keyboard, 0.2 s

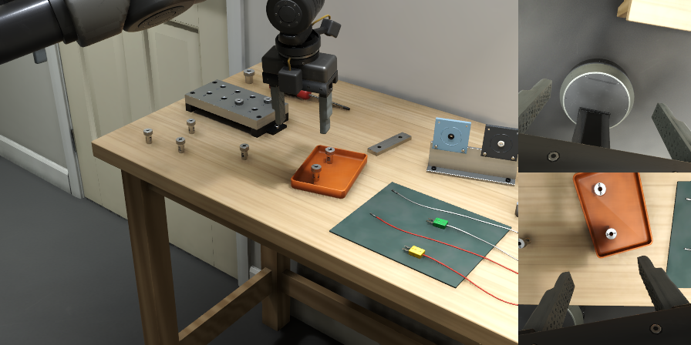R 62 536 1063, 6 99 12, 89 0 -46, 70. L -429 455 1206, 0 100 0, 71 0 -70, 110. Camera 669, -1 51 86, 100 2 0

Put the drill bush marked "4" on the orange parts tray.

R> a5 r7 s2
